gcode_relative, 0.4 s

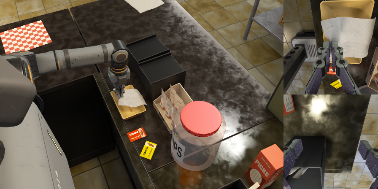R 640 -215 175, 0 0 -100, 0 -100 0, 106. L 370 474 98, -9 0 -100, 100 -2 -9, 2. Camera 202 -228 937, 23 60 -77, 91 -40 -4

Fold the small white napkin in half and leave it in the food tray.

T1 G91 G1 X-0.3 Y0.0 Z0.2
T2 G91 G1 X-15.9 Y-0.3 Z-12.9 A0.0 B0.0 C0.0 S0.0
